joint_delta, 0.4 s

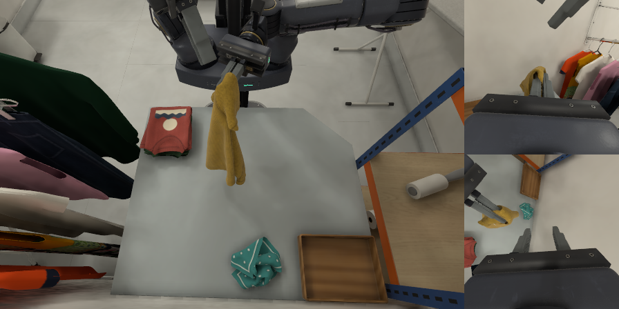R joints -33 15 1 68 -16 62 -82, 527 -28 543, 60 38 -70, 68 23 70, 45. L joints 31 46 89 127 36 -62 -85, 487 -6 424, 90 -43 -4, -43 -90 0, 3. Torso joints 535. Base. Camera 829 28 817, -42 -3 -91, -3 100 -2

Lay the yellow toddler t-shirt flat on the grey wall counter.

R517480501489515526473506 L500500500500500500500497 B500500500
